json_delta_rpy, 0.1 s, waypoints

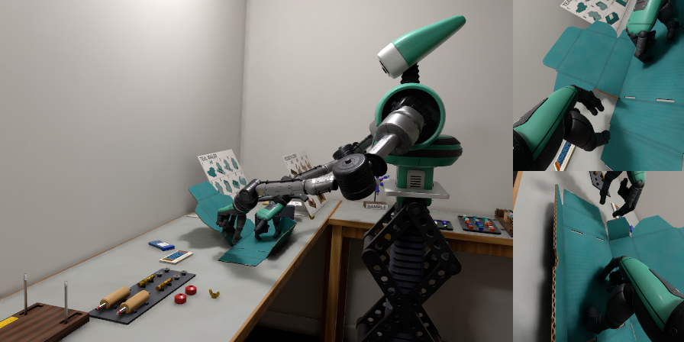R 462 -6 807, 4 -3 -100, 64 77 0, 38, tips 15 10 114, 15 82 115, 7 44 74, -10 40 66, -21 39 60. L 538 206 861, 16 -7 -98, -63 76 -15, 36, tips 15 -21 124, 24 -72 125, 6 -72 125, -10 -40 66, -21 -39 59. Base. Camera 128 1681 1292, 22 -97 -14, -97 -23 5

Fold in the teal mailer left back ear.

{"right": {"position": {"x": -1.2, "y": -2.2, "z": -11.0}, "rotation": {"roll": -0.4, "pitch": 0.4, "yaw": -0.1}, "grip": 0.48, "thumb": {"thumb_x": 0.4, "thumb_y": -1.0, "thumb_z": 0.9}, "index": {"index_x": -1.0, "index_y": 12.0, "index_z": 2.0}, "middle": {"middle_x": -0.2, "middle_y": -0.8, "middle_z": 0.7}, "ring": {"ring_x": -0.4, "ring_y": 0.1, "ring_z": 0.1}, "little": {"little_x": -0.2, "little_y": 0.0, "little_z": -0.7}}, "left": {"position": {"x": 12.4, "y": -9.0, "z": 13.8}, "rotation": {"roll": 6.6, "pitch": -2.7, "yaw": -11.7}, "thumb": {"thumb_x": 0.2, "thumb_y": -0.5, "thumb_z": 0.6}, "index": {"index_x": 0.1, "index_y": -0.2, "index_z": 0.0}, "middle": {"middle_x": 0.6, "middle_y": 0.1, "middle_z": 0.4}, "ring": {"ring_x": -0.1, "ring_y": 0.0, "ring_z": -0.4}, "little": {"little_x": 0.2, "little_y": -0.1, "little_z": -1.1}}, "base": {"forward": -0.1, "left": 0.1, "turn_left": 0.1}}
